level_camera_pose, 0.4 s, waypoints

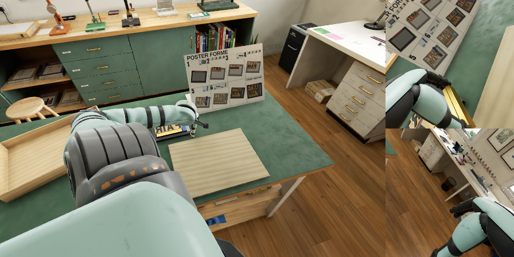R 462 414 -84, 0 100 0, 88 0 48, 81, tips 13 -10 103, 18 89 104, 3 90 105. L -11 607 562, 0 100 -1, -18 -1 -98, 76, tips 12 5 105, 18 -84 106, 3 -84 105. Base. Head 61 46. Camera 1475, -2 73 68, 100 3 0
R615603229500600500588500548081t500500500i500500500m500500500 L497652391500600499482499402076t500500500i500500500m500500500 B500500500 E500500

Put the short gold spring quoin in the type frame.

R616604229500600500588500548081 L488653413500600500523500403061t501487502i500508502m500505500
